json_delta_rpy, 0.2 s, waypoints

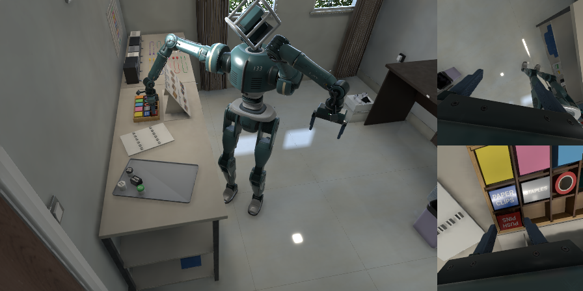R 198 -644 870, 0 0 -100, -77 -64 0, 58. L 313 475 1216, 0 0 -100, 0 -100 0, 110. Base. Camera 1342 524 1984, -64 -36 -68, -49 87 0

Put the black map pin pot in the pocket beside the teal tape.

{"right": {"position": {"x": 0.0, "y": 0.0, "z": 9.0}, "rotation": {"roll": 0.1, "pitch": 0.0, "yaw": 0.0}}, "left": {"position": {"x": -0.1, "y": -0.2, "z": -0.2}}}
